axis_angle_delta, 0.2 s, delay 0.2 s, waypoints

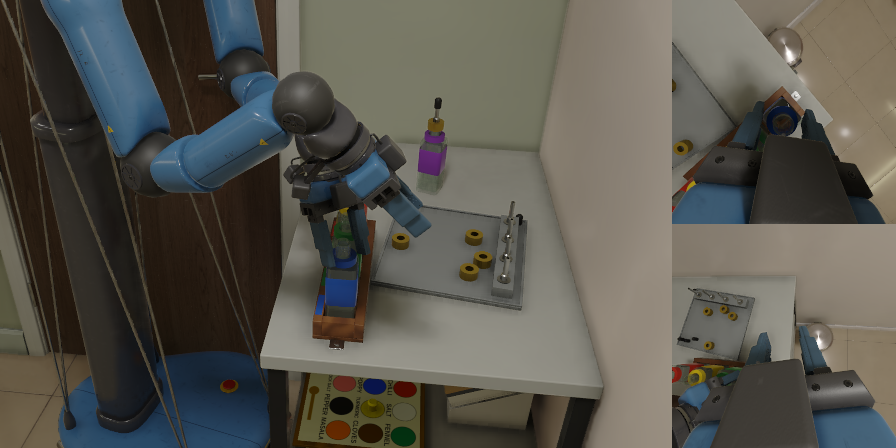R 608 -247 291, 60 29 -74, 44 -90 0, 42. L 490 -174 151, 33 -26 -91, -62 -78 -1, 55. Base. Camera 771 -1067 807, -26 80 -54, 94 33 2

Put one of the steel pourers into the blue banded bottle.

right position: 0.0 0.0 -0.1
left position: 0.9 0.3 2.0; rotation: -0.55 0.84 -0.04 0.5
base: 0.0 0.0 0.0
